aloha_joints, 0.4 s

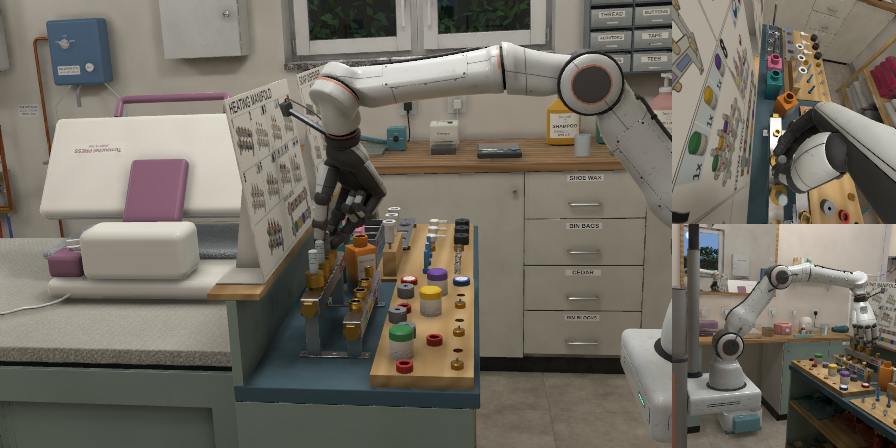R joints 1 29 66 -51 99 92, 733 -84 1038, 34 21 -92, -40 -85 -34, 13, tips 21 50 176, 33 82 177, 9 87 178, -15 61 80, -31 59 72. Torso joints 441. Base. Camera 450 1349 1435, 17 -95 -25, -98 -17 -5
[0.024, 0.514, 1.154, -0.884, 1.734, 1.601, 0.10, 0.021, 0.050, 0.176, 0.033, 0.082, 0.177, 0.009, 0.087, 0.178, -0.015, 0.061, 0.080, -0.031, 0.059, 0.072, 0.441, 0.000, 0.000, 0.000]

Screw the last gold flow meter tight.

[0.112, 0.408, 1.307, -0.616, 1.355, 0.987, 0.09, 0.021, 0.051, 0.176, 0.033, 0.081, 0.176, 0.009, 0.086, 0.178, -0.015, 0.061, 0.080, -0.030, 0.059, 0.073, 0.441, 0.000, 0.000, 0.000]
